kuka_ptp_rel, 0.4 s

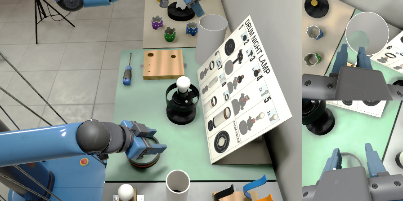R joints -10 -9 96 19 -45 -28, 507 -89 917, 62 34 -71, 49 -87 1, 50. L joints 17 25 78 -2 -71 -2, 674 402 1030, 50 18 -85, 26 -96 -5, 22. Torso joints 832. Base. Camera 525 -444 1554, -4 62 -78, 100 1 -5

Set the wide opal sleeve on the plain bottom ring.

R: PTP_REL {A1 -0.07, A2 0.02, A3 -0.01, A4 -0.10, A5 0.01, A6 0.11}
L: PTP_REL {A1 1.91, A2 0.40, A3 -1.55, A4 0.88, A5 3.59, A6 3.23}
